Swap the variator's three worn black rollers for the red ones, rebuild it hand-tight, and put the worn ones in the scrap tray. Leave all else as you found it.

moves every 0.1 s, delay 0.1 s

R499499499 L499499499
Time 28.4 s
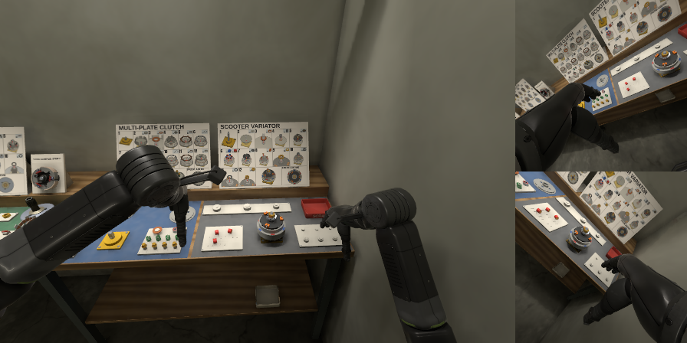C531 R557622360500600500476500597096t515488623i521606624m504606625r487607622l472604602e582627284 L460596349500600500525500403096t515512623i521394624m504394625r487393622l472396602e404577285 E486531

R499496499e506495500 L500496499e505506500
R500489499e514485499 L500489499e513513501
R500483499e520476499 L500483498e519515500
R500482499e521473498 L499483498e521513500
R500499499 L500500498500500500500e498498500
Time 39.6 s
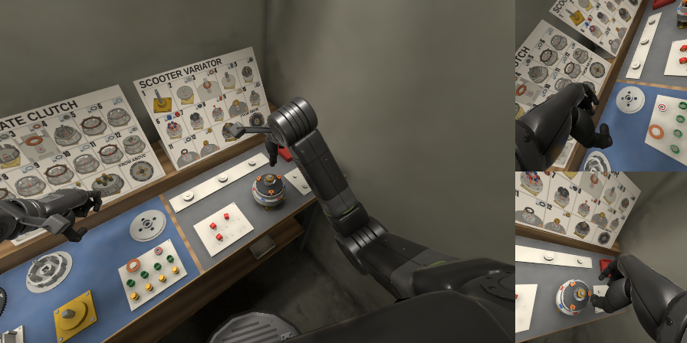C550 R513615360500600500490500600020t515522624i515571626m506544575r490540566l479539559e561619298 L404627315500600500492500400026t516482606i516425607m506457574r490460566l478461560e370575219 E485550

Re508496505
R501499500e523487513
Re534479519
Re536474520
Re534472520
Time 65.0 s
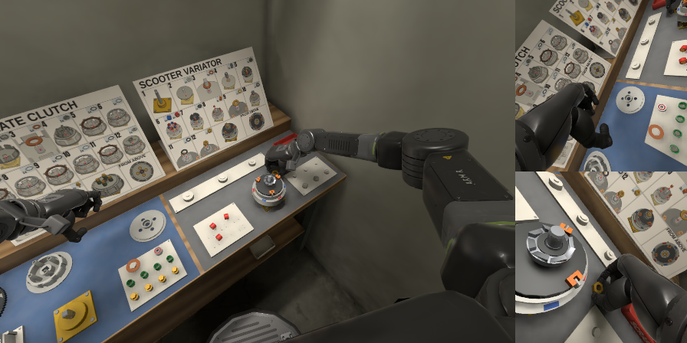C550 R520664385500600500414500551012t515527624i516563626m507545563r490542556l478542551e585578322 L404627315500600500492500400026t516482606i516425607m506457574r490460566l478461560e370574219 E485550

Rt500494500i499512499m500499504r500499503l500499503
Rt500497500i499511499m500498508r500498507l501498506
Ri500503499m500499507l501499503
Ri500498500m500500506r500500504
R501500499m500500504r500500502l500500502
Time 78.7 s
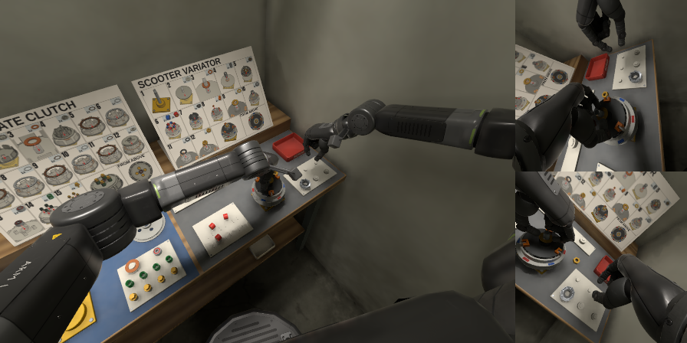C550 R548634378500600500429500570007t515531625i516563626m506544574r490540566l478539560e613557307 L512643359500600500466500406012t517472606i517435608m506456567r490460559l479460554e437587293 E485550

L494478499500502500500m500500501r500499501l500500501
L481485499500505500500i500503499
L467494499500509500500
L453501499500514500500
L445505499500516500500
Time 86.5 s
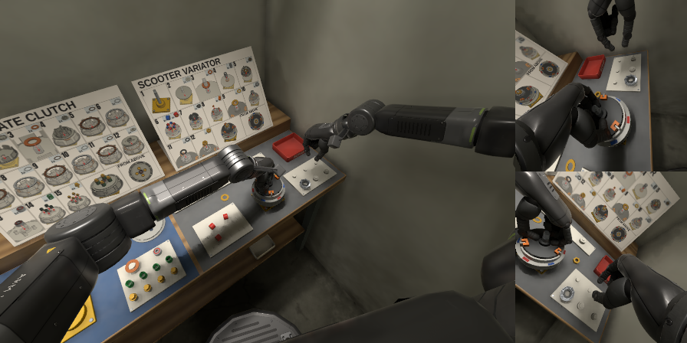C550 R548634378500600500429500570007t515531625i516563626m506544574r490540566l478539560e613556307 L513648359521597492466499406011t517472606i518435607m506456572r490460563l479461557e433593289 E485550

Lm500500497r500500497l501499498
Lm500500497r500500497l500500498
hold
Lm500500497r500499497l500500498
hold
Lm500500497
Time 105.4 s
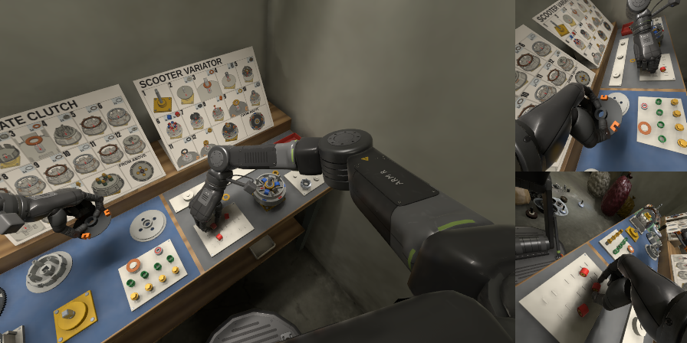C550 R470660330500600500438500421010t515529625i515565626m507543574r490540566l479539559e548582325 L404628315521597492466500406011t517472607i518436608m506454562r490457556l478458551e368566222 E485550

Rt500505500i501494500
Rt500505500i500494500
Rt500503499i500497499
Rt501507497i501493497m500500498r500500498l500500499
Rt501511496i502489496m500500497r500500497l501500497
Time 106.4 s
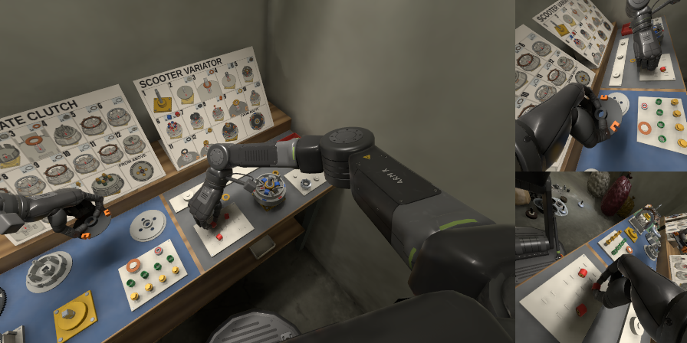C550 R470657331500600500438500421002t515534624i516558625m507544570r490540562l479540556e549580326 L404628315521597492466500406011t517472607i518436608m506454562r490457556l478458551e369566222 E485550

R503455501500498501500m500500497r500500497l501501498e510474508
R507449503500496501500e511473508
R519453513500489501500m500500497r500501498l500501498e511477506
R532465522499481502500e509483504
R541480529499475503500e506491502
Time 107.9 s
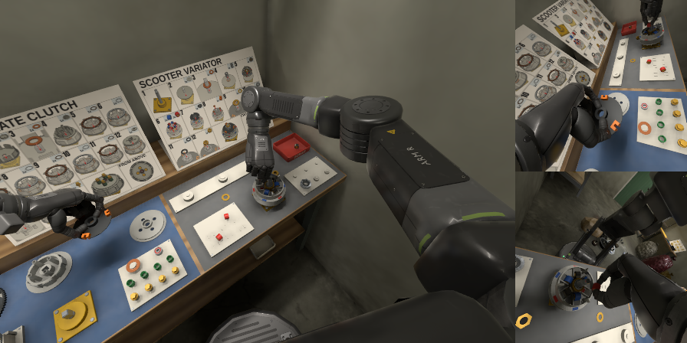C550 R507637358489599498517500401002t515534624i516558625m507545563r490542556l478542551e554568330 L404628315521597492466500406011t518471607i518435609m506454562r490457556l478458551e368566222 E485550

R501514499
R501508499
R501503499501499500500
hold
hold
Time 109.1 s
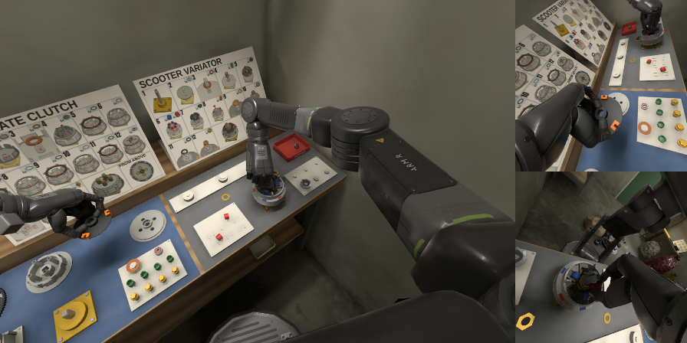C550 R507645358490599498518500402002t515534624i516558625m507545563r490542556l478542551e551572329 L404628315521597492466500406011t518471607i518435609m506454562r490457556l478458551e368566222 E485550

R501506499
hold
hold
hold
Rt501506498i501494498
Rt500501500i500499500
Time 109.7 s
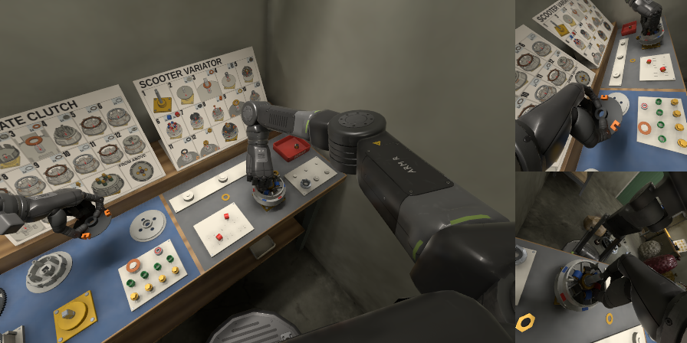C550 R507647358490599499518500402002t515534624i516558625m507545563r490542556l478542551e550573328 L404628315521597492466500406011t518471607i518435609m506454562r490457556l478458551e368566222 E485550

Rt500499500i500501500
Rt500498500i500501500
Rt500497500i500502500
Rt500496500i500502500
Rt499495500i499503499
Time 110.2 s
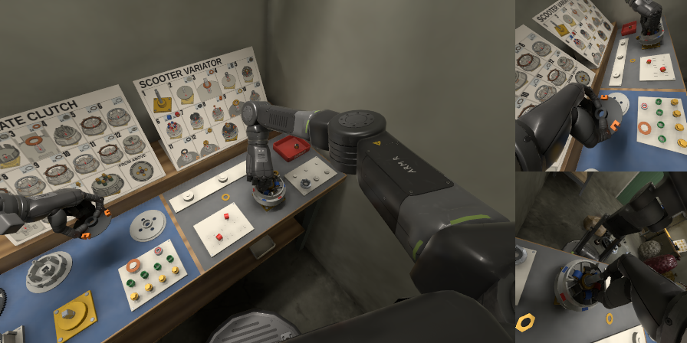C550 R507647358490599499518500402004t516533624i516561626m507545563r490542556l478542551e550573328 L404628315521597492466500406011t518471607i518435609m506454562r490457556l478458551e368566222 E485550

hold
Rt499496500i500501500
Rt498496500
hold
R501499500t498496501
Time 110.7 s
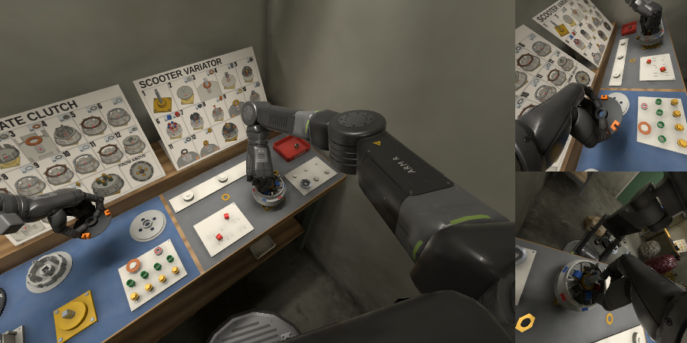C550 R507647358490599499518500402009t516530623i516564625m507545563r490542556l478542551e550573328 L404628315521597492466500406011t518471607i518435609m506454562r490457556l478458551e368566222 E485550

R501498501
R500494500
R500491500t498496501
R500490499t497497501
R501488499
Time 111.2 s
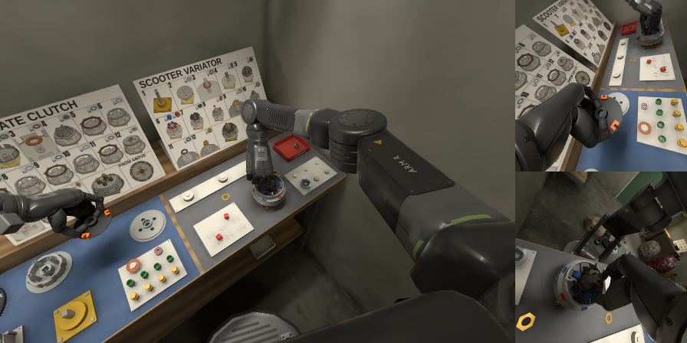C550 R507645358490599499518500402010t516528624i516563626m507545563r490542556l478542551e550573328 L404628315521597492466500406011t518471607i518435609m506454562r490457556l478458551e368566222 E485550

R501484499
R502475500500504500500t500503499i499498499m499499511r500498510l501497509e509485504
R503465500499510499500t502508498i500494498m499499510r500498509l501497508e515480504
R505468501499519499500t501504500i499500500m500499510r500499508l500498508e521484504
R505482502499528498500t501503500i500498500m500500503l500500502e525494500
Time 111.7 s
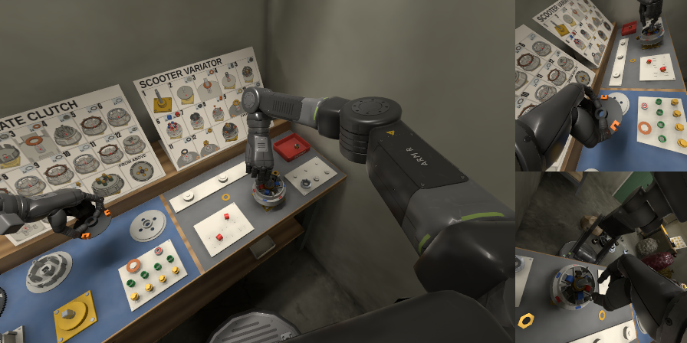C550 R508635359490600499512500401008t514529624i516561625m506543571r490540563l479539557e555567330 L404628315521597492466500406011t518471607i518435609m506454562r490457556l478458551e368566222 E485550

R506495503499535498500t501505499i501496499m500500499r500501499l500501499e528501499
R506500503499538498500t500499500i500501500m500500501r500500501l500500501e533501497
R507501503499538499500m500500501l500500501e537501495
R507500503500538499500t500497501e539500493
R506499503500538499500e538499491 Li501511494
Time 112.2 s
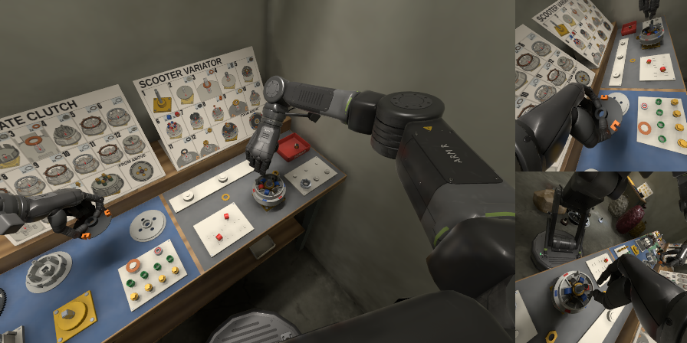C550 R510631360495600502454499411004t515532624i516561625m506543574r490540566l478539560e571565329 L404628315521597492466500406011t518471607i518435609m506454562r490457556l478458551e368566222 E485550

R506499504501539500500e539496489
R507500504501538500500
R507500504502538500500
R506500503502538500500
R506499503502538501500e526487489
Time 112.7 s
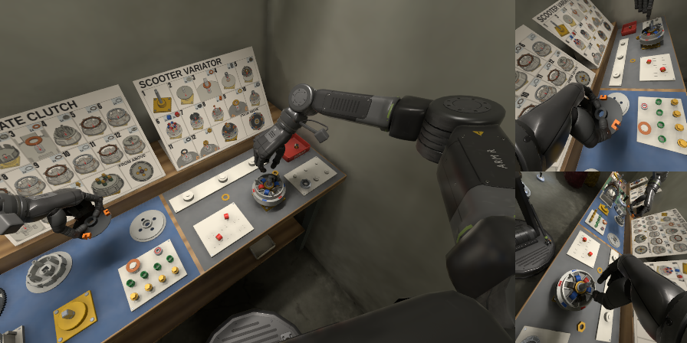C550 R513632363499600506408502460006t515531624i516562625m506543575r490540566l478539560e589563324 L404628315521597492466500406011t518471607i517436608m506454562r490457556l478458551e368566222 E485550

R506500503502537501500
R506500503503534501500
R504502502503531501500
R503508501502523501500
R502514500501515501500
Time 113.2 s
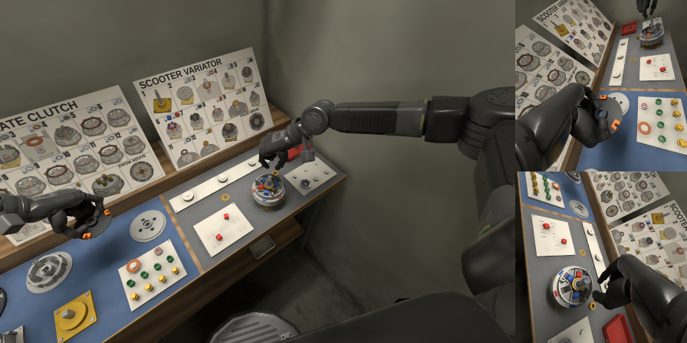C550 R515633365503599509402501521006t515531624i516562625m506543575r490540566l478539560e599556319 L404628315521597492466500406011t518471607i517436608m506454562r490457556l478458551e368566222 E485550

R502511500e497499502
hold
hold
Lt499491495
hold
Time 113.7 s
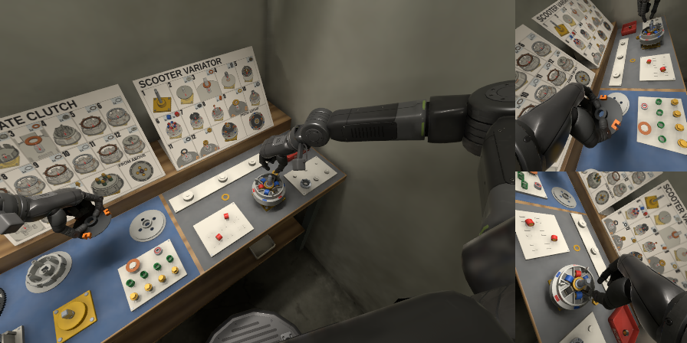C550 R516636365504599510406500534006t515531624i516562625m506543575r490540566l478539560e599555320 L404628315521597492466500406011t518471607i517436608m506454562r490457556l478458551e368566222 E485550

R500507499500499500500
R499518500500497500500
R499521500500497500500
R500516500500498500500
R501510499
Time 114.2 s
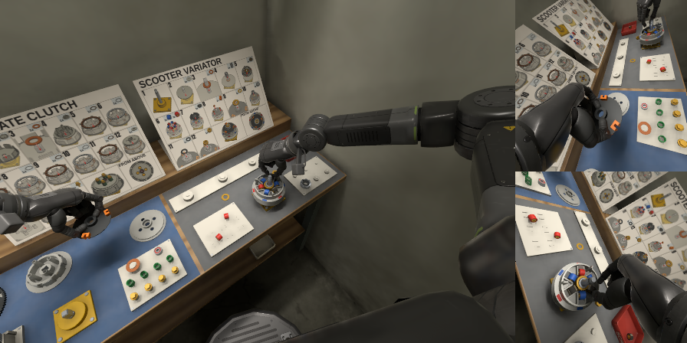C550 R515642366504599510405501531006t515531624i516562625m506543575r490540566l478539560e597558321 L404628315521597492466500406011t517471607i517435608m506454562r490457556l478458551e368566222 E485550

R501509499
R501509499t499499500
R501509499
R501506500
Ri499502500
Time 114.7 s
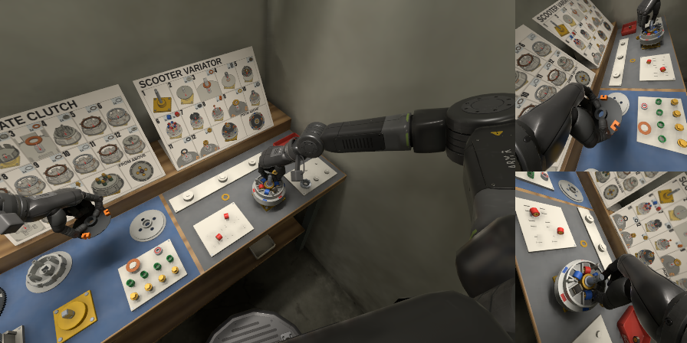C550 R515647366504599510405500531006t515531624i516562625m506543575r490540566l478539560e596561321 L404628315521597492466500406011t517471607i517435608m506454562r490457556l478458551e368566222 E485550

Rt500503501i500497501
hold
Rt500499500
Rt500500499i500497500
R501498499t501506498i501494498m500500499r500500499l500500499
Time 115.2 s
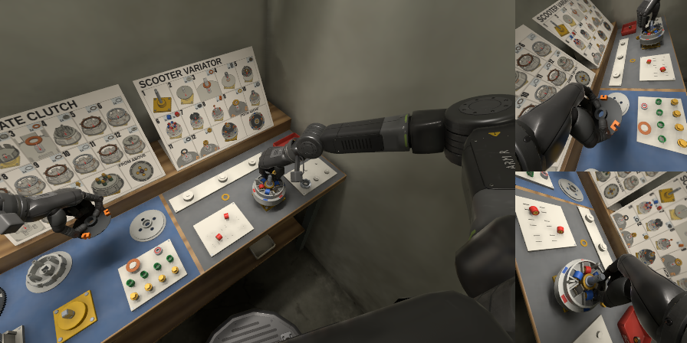C550 R515648366504599510405500531003t515533625i515560626m506543574r490540566l478539560e595561321 L404628315521597492466500406011t517471607i517435608m506454562r490457556l478458551e368566222 E485550

R502494499t501511498i502490497m500500497r500500497l501500497
R502490499t501509498i502492497
R501488499t500509498i501492497m500500497r500500497
R500484499t501510497i501490497m500500497r500500497l500500497
R501479499t501511496i501489496m500500497r500500497e505488498
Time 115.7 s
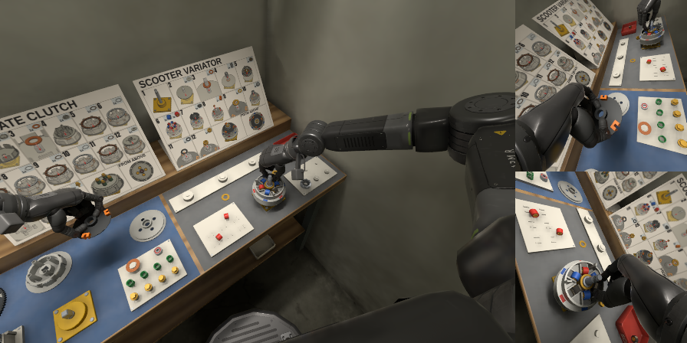C550 R515645366504599510405500531001t515535624i516559626m506543572r490540563l479539557e596560321 L404628315521597492466500406011t517471607i517435608m506454562r490457556l478458551e368566222 E485550

R502472502500502501500t501512496i502488496m500500497r500500497e507484497
R504467506500505501500m500500497r500500497l501501498e508483496
R510471518501513502500e506486497
R518483534502524503500m500500497r500501497l501501498
R524495545502533504500
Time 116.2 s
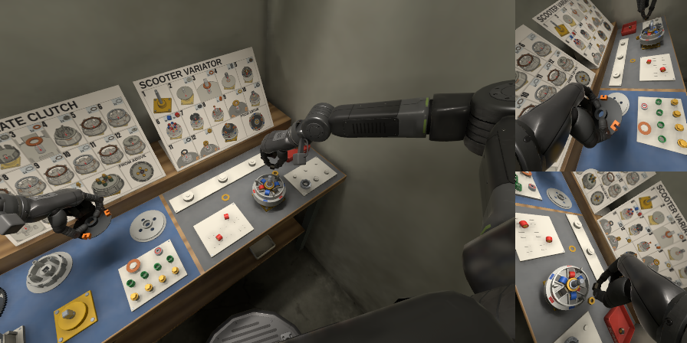C550 R517632369503599510408498539001t515535624i516559626m507544567r490540559l479540553e599553319 L404628315521597492466500406011t517471607i517435608m506454562r490457556l478458551e368566222 E485550

R525498550502536505500m500500497l500501498
R525500551502537505500
R526500551502537505500m500501498r499501499l499501499
R525501550503537506500
R525502550503537506500
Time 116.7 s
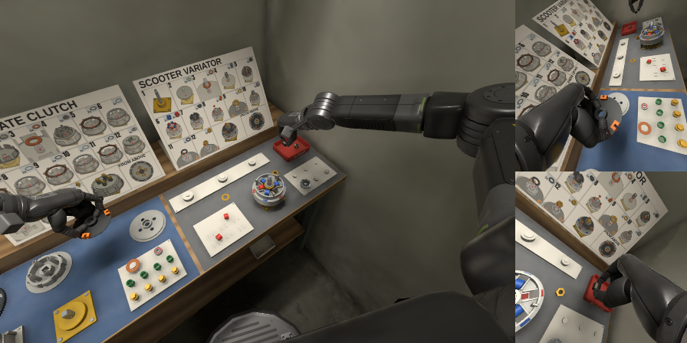C550 R529631394501599511447491584001t515535624i516559626m507544564r490541557l479541551e597557320 L404628315521597492466500406011t517471607i517435608m506454562r490457556l478458551e368566222 E485550

R522511544502532505500r500502499e473515512
R519523536501526503500
R513535524501518502500
R506542511501510501500
R502534502
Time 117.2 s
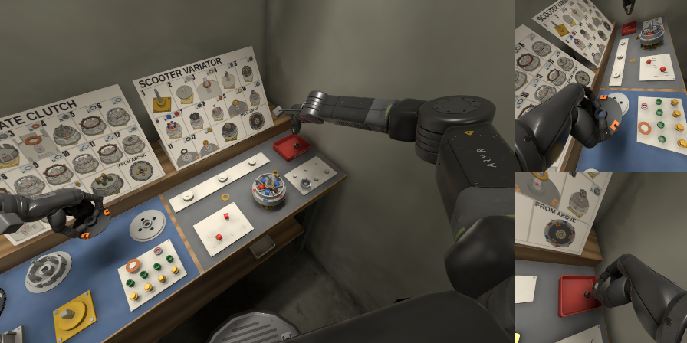C550 R539639415500599513496487599002t515535624i516559626m507545563r490543556l478541551e585565325 L404628315521597492466500406011t517471607i517435608m506454562r490457556l478458551e368566222 E485550

R501517499
hold
R501500499501500500500
R500500499
hold
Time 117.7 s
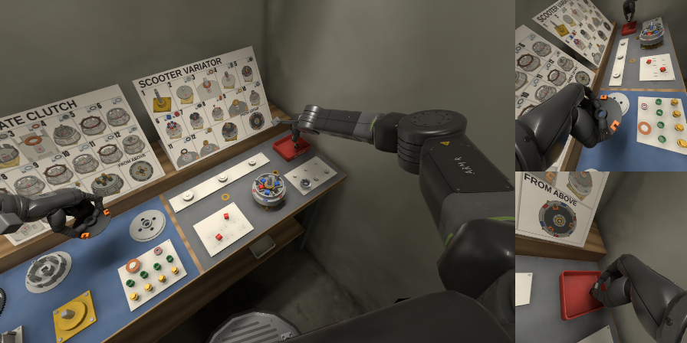C550 R539648416500599514499486599002t515535624i516559626m507545563r490543556l478541551e581571325 L404628315521597492466500406011t517471607i517435608m506454562r490457556l478458551e368566222 E485550

R500502499
R501512499
R501521499
R501524500e486512500
R500520500
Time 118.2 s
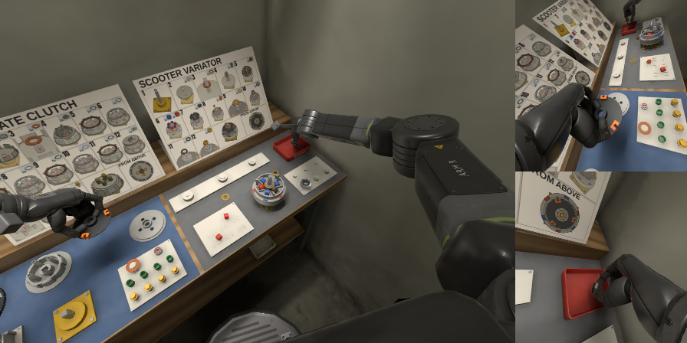C550 R540653416500599514499486599002t515535624i516559626m507545563r490543556l478541551e579574325 L404628315521597492466500406011t517471607i517435608m506454562r490457556l478458551e368566222 E485550

R500515500
R501512498
R501505499
Rt501508498i501492497
Rt500502499i500498499
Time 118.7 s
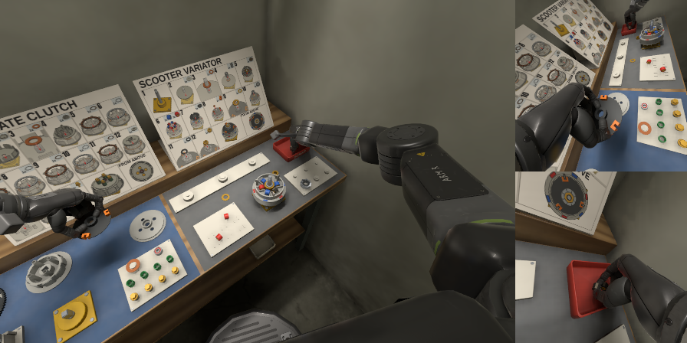C550 R539661416500599514499486599002t515535624i516559626m507545563r490543556l478541551e575579325 L404628315521597492466500406011t517471607i517435608m506454562r490457556l478458551e368566222 E485550

R501500499t500499500i500501500
Rt500499500i500501500
Rt500498500i500502500
Rt500497500i500502500
Rt500496500i499504500
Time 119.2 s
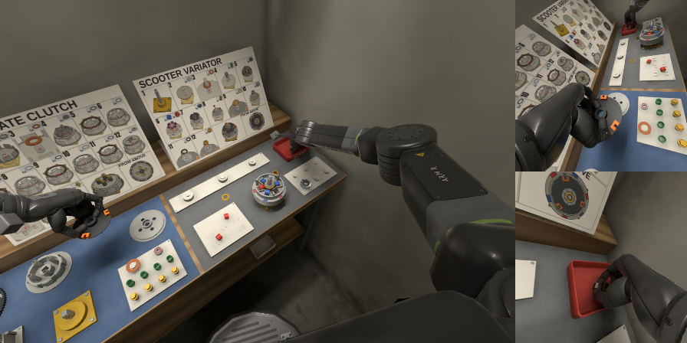C550 R539661416500599514499486599004t515533624i516561626m507545563r490543556l478541551e575579325 L404628315521597492466500406011t517471607i517435608m506454562r490457556l478458551e368566222 E485550

Rm500500502r500499502l500500501
Rm500498504r500498504l501499504
Rm500499507r500497505l500499503
R501497499m500500505r500499506l501498505
R501493499m500500503l500500503
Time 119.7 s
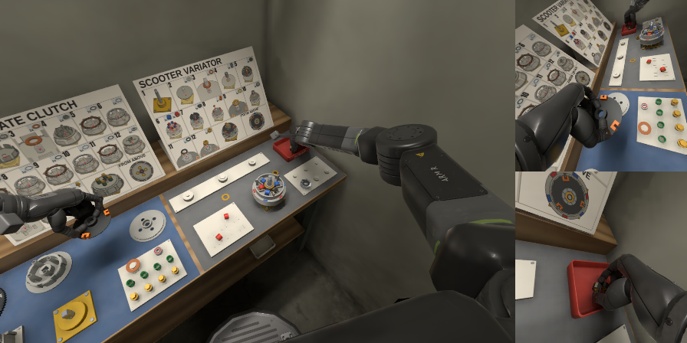C550 R539661416500599514499486599009t514529624i515565626m507543567r490541559l478541554e575579325 L404628315521597492466500406011t517471607i517435608m506454562r490457556l478458551e368566222 E485550

R501487499m500500502r500500504l500500503
R501479499m499500502l500500502
R499471497499500500500m499500502r500500502
R491464487496500500500m500500502
R482461475494499500500m500500502r500500501l501500501e517472501
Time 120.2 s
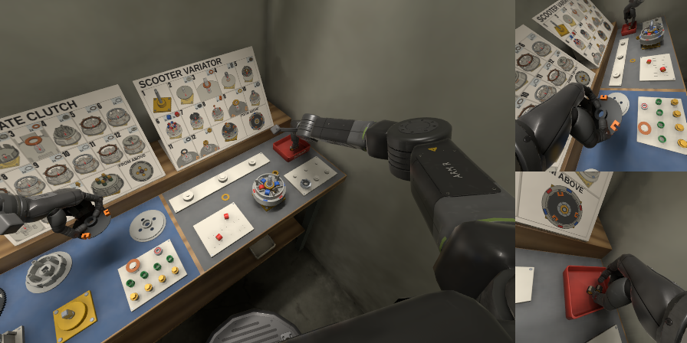C550 R539653415500599514499486599010t514529624i515565626m506543571r490540565l478540558e579574325 L404628315521597492466500406011t517471607i517435608m506454562r490457556l478458551e368566222 E485550

R476460468493497500500m500500502e516471500
R475463465493493500500m500500502e513474500
R472470462493485499500l500499501
R470476460494478499500
R469486458496470500500
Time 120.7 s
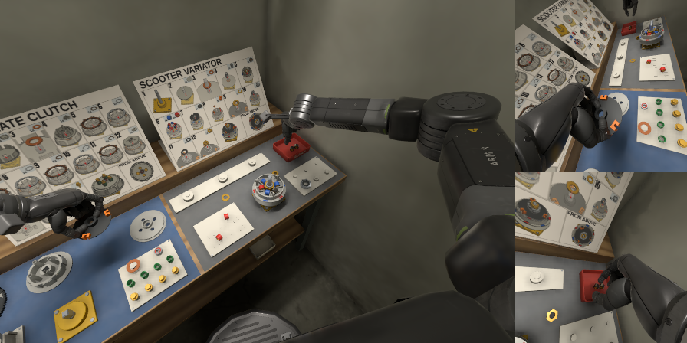C550 R527635400500600504489496599010t514529624i515565626m506543574r490540566l479539559e587561325 L404628315521597492466500406011t517471607i517435608m506454562r490457556l478458551e368566222 E485550

R469492459498465500500
R469497459499463500500e506494498
R469499460499462500500e501493500
R470500461499462501500e498496501
R470499461500463501500e494498503
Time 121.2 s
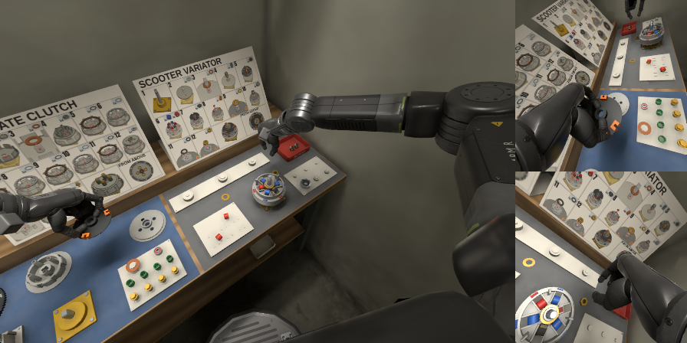C550 R511631379501600500435500576010t514529624i515565626m507543574r490540566l478539560e591557323 L404628315521597492466500406011t517471607i517435608m506454562r490457556l478458551e368566222 E485550

R469500460500462501500
R469499460500462500500
R470499461499462500500
R470501461499463501500
R470508461499465501500
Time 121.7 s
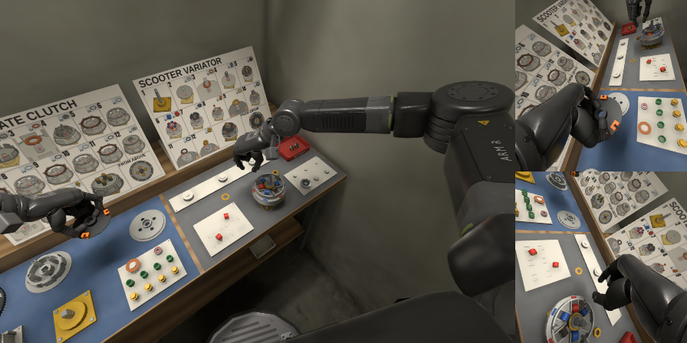C550 R496631360501600501402501520010t514529624i515565626m507543574r490540566l478539560e587559325 L404627315521597492466500406011t517471607i517435608m506454562r490457556l478458551e368566222 E485550

R471515462500468501500 Lt499491495
R476525467500476500500e473520504
R482533474500485500500e478519501
R488538480500493500500e482521499
R492538485e487522497
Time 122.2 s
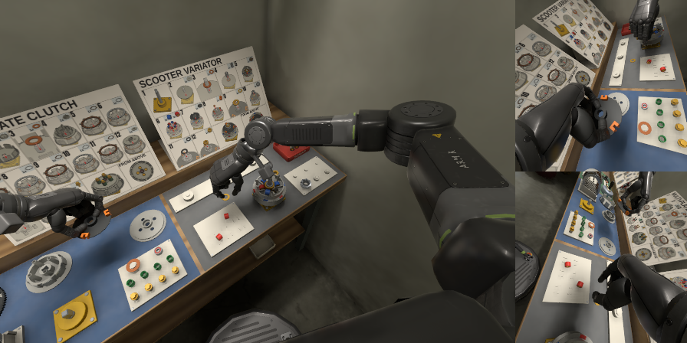C550 R482641343500600500404500473010t514529624i515565626m507543574r490540566l478539560e574569328 L404628315521597492466500406011t516471606i517435608m506454562r490457556l478458551e368566222 E485550

R496523492e494514497
Re497505499
R501499499
hold
hold
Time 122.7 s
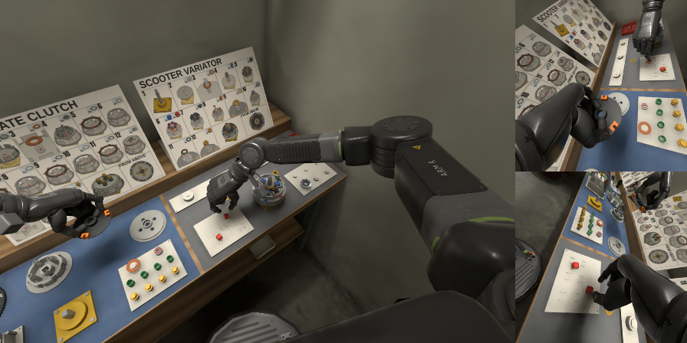C550 R480651339500600500404500471010t514529624i515565626m507543574r490540566l478539560e571575327 L404628315521597492466500406011t516471606i517435608m506454562r490457556l478458551e368566222 E485550

R501504500500499500500
R501512500500498500500
R501515499
R501513499
R500510500
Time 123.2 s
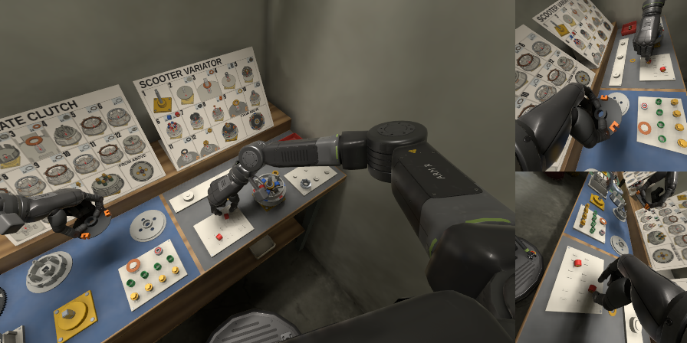C550 R480656339501600500405501469010t514529624i515565626m507543574r490540566l478539560e570578326 L404628315521597492466500406011t516471606i517435608m506454562r490457556l478458551e368566222 E485550

R501510500
R501507499
R501503499i500498499
Rt501504500i501494500
hold
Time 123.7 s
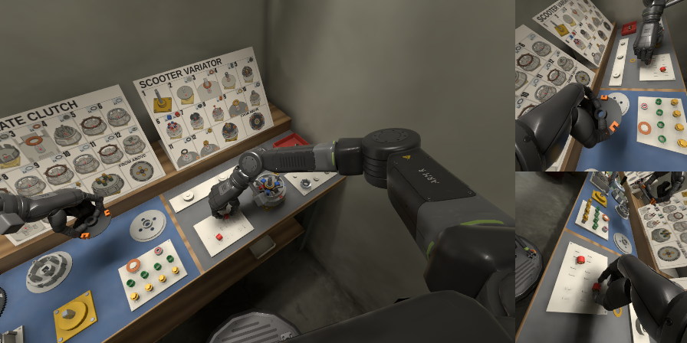C550 R479660339500600500405500469009t514529624i515565626m507543574r490540566l478539560e568581325 L404628315521597492466500406011t516471606i517435608m506454562r490457556l478458551e368566222 E485550

Rt500504500
Rt500504500i501494500
Rt500501500i501494500
Rt500503499i500495498
Rt501507497i501492496m500500498r500500498l501501498
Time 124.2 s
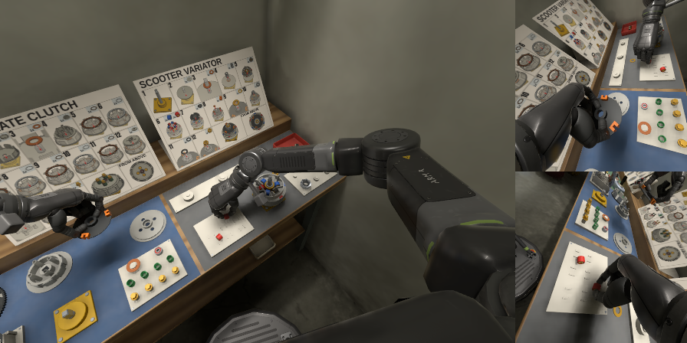C550 R479660339500600500405500469003t515533625i516559627m506543574r490540566l478539560e568581325 L404628315521597492466500406011t516471606i517435608m506454562r490457556l478458551e368566222 E485550

Rt502513496i502490495m500500497r500500497
R501495500l501501497
R501488499t501511497m500500497r500500497l501500497
R501478499i501490497m500500497r500500497e503485505
R501471500m500500497r500500497l500500498e506481505
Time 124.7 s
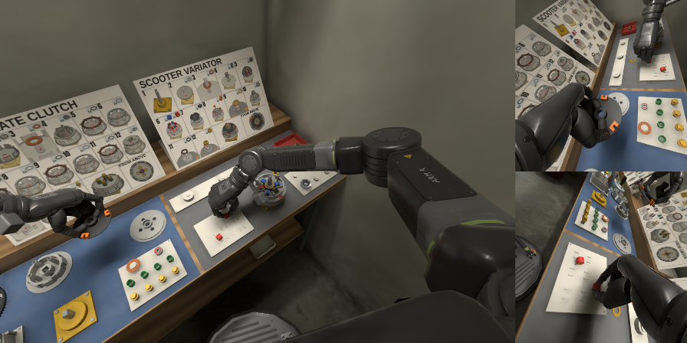C550 R479658339500600500405500469001t515534624i517558625m507543571r490540563l479540557e569580325 L404628315521597492466500406011t516471606i517435608m506454562r490457556l478458551e368566222 E485550

R502460501m500500497r500500497l500500498e507476506
R504451501500501500500e512472505
R512451507501505500500m500500497r500501497l500501498e518470503
R524458516502511500500e527471499
R536472525502516500500t502510497m500500497l500501498
